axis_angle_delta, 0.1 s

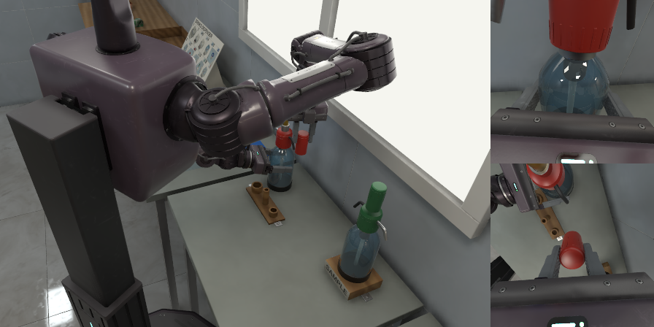R 512 -193 280, 0 1 -100, 63 -78 -1, 35. L 592 -101 104, 71 -67 -21, -69 -73 0, 87. Base. Camera -394 -595 927, 66 44 -61, 57 -82 2

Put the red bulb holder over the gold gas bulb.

right position: 1.6 2.1 3.4; rotation: 0.00 0.01 1.00 8.5; gripper: 2.4
left position: 0.0 0.0 0.1; rotation: -0.22 -0.98 -0.03 0.1; gripper: 7.2
base: 0.0 0.0 0.0
